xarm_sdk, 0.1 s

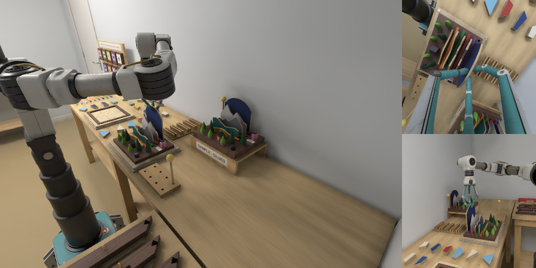R 460 -133 190, 0 7 -100, 100 -4 0, 12, tips 0 -8 199, 14 6 200, -13 7 200. Base. Camera 31 -996 554, 56 67 -48, 76 -65 -2
arm.set_servo_cartesian([459.8, -132.6, 190.0, 180.0, -3.8, 87.6])
arm.set_gripper_position(60)
arm.move_thumb(0.0, -7.6, 199.1)
arm.move_index(14.0, 6.0, 199.9)
arm.move_middle(-13.3, 6.9, 199.5)
base.move(0.0, 0.0, 0.0)

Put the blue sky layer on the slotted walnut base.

arm.set_servo_cartesian([457.7, -126.4, 187.3, 179.5, -1.8, 87.5])
arm.set_gripper_position(0)
arm.move_thumb(0.0, 2.9, 195.4)
arm.move_index(9.6, -2.6, 197.2)
arm.move_middle(-9.0, -1.5, 197.1)
base.move(0.0, -0.1, 0.0)
